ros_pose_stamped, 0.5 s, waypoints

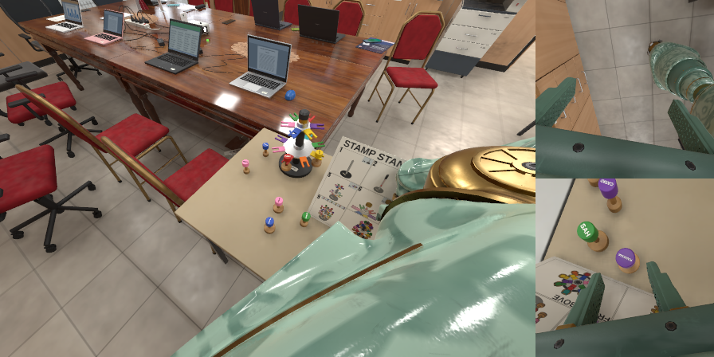R 35 -429 886, -41 33 -85, 62 78 0, 51. L 169 502 1313, 0 0 -100, 0 -100 0, 110. Base. Head -37 53. Camera 107 -44 1422, 49 -36 -79, -60 -80 0
right_pose: {position: {x: 0.0349, y: -0.4288, z: 0.8855}, orientation: {x: -0.317, y: -0.908, z: -0.089, w: 0.259}}
right_gripper: {position: 0.0512}
left_pose: {position: {x: 0.1695, y: 0.5021, z: 1.3132}, orientation: {x: 1.000, y: 0.000, z: 0.000, w: 0.000}}
left_gripper: {position: 0.1100}
base: {forward: 0.0000, left: 0.0000, turn_left: 0.000}
head: {pan: -0.638, tilt: 0.919}

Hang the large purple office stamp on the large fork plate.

right_pose: {position: {x: 0.0129, y: -0.4112, z: 0.8430}, orientation: {x: -0.317, y: -0.908, z: -0.089, w: 0.258}}
base: {forward: 0.0000, left: 0.0001, turn_left: 0.000}
